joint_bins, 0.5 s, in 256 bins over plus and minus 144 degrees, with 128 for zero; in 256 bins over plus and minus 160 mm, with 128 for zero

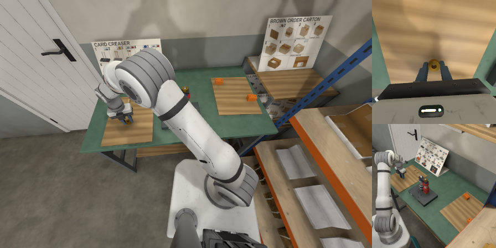R joints -61 42 87 0 51 -141, 354 528 41, 0 -1 -100, 38 -93 1, 29. Torso joints 449. Base. Camera -8 157 646, 53 5 -85, 9 -100 0

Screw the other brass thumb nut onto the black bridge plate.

131 118 134 128 132 125 0 128 128 128 128
